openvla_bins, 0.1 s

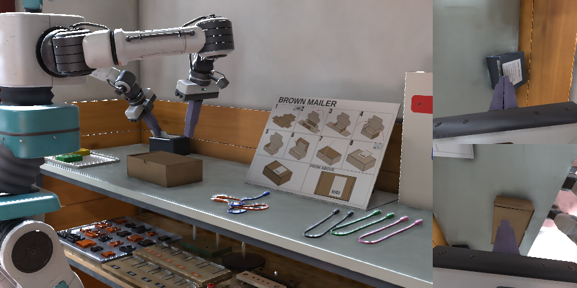R -83 -35 1670, -21 88 42, -75 13 -65, 0. L -222 -49 2087, 36 65 67, 41 -75 51, 0. Base. Camera 393, 0 -99 -16

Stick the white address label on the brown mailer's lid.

128 128 128 128 128 128 0 128 126 128 128 128 128 0 128 128 128
